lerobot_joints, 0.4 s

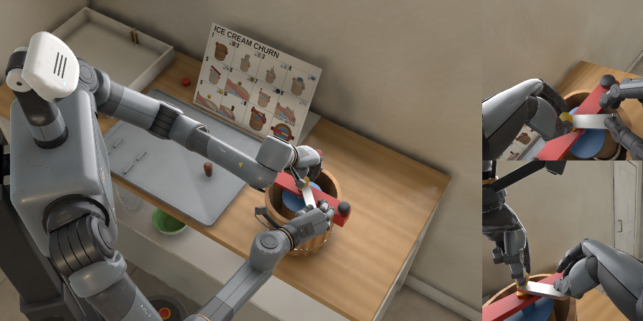R joints 18 37 -47 88 -47 -13 139, 622 -44 249, 39 71 -59, 91 -21 35, 12, tips 17 33 124, 25 62 125, 6 62 125, -13 40 67. L joints 39 13 -46 86 0 -95 78, 622 42 262, 1 1 -100, -88 -47 -2, 18, tips 17 -28 124, 25 -62 124, 6 -63 125, -13 -40 62. Torso joints 845. Base. Camera 260 -834 1572, 12 59 -79, 97 -23 -2
{"right_j1.pos": 17.8, "right_j2.pos": 37.0, "right_j3.pos": -47.0, "right_j4.pos": 88.4, "right_j5.pos": -47.0, "right_j6.pos": -13.3, "right_j7.pos": 138.7, "right_grip.pos": 13, "right_thumb_x.pos": 16.9, "right_thumb_y.pos": 32.8, "right_thumb_z.pos": 123.6, "right_index_x.pos": 24.8, "right_index_y.pos": 61.6, "right_index_z.pos": 124.6, "right_middle_x.pos": 5.6, "right_middle_y.pos": 61.6, "right_middle_z.pos": 124.7, "right_ring_x.pos": -13.1, "right_ring_y.pos": 40.3, "right_ring_z.pos": 66.9, "left_j1.pos": 38.8, "left_j2.pos": 13.3, "left_j3.pos": -46.4, "left_j4.pos": 86.2, "left_j5.pos": -0.1, "left_j6.pos": -94.9, "left_j7.pos": 78.5, "left_grip.pos": 18, "left_thumb_x.pos": 17.1, "left_thumb_y.pos": -28.2, "left_thumb_z.pos": 123.6, "left_index_x.pos": 24.8, "left_index_y.pos": -61.7, "left_index_z.pos": 124.4, "left_middle_x.pos": 5.6, "left_middle_y.pos": -63.0, "left_middle_z.pos": 124.6, "left_ring_x.pos": -13.2, "left_ring_y.pos": -40.5, "left_ring_z.pos": 61.6, "t1.pos": 844.5, "forward.pos": 0.0, "left.pos": 0.0, "turn_left.pos": 0.0}

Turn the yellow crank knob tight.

{"right_j1.pos": 18.0, "right_j2.pos": 37.1, "right_j3.pos": -47.0, "right_j4.pos": 88.2, "right_j5.pos": -46.8, "right_j6.pos": -13.1, "right_j7.pos": 138.7, "right_grip.pos": 13, "right_thumb_x.pos": 17.0, "right_thumb_y.pos": 32.7, "right_thumb_z.pos": 123.6, "right_index_x.pos": 24.8, "right_index_y.pos": 62.0, "right_index_z.pos": 124.5, "right_middle_x.pos": 5.6, "right_middle_y.pos": 60.8, "right_middle_z.pos": 123.8, "right_ring_x.pos": -13.1, "right_ring_y.pos": 40.3, "right_ring_z.pos": 66.2, "left_j1.pos": 37.0, "left_j2.pos": 29.2, "left_j3.pos": -45.8, "left_j4.pos": 96.8, "left_j5.pos": 26.9, "left_j6.pos": -68.3, "left_j7.pos": 34.3, "left_grip.pos": 3, "left_thumb_x.pos": 17.9, "left_thumb_y.pos": -38.1, "left_thumb_z.pos": 121.4, "left_index_x.pos": 24.8, "left_index_y.pos": -58.7, "left_index_z.pos": 123.4, "left_middle_x.pos": 5.6, "left_middle_y.pos": -58.9, "left_middle_z.pos": 122.3, "left_ring_x.pos": -13.3, "left_ring_y.pos": -41.5, "left_ring_z.pos": 57.0, "t1.pos": 843.4, "forward.pos": 0.0, "left.pos": 0.0, "turn_left.pos": 0.0}
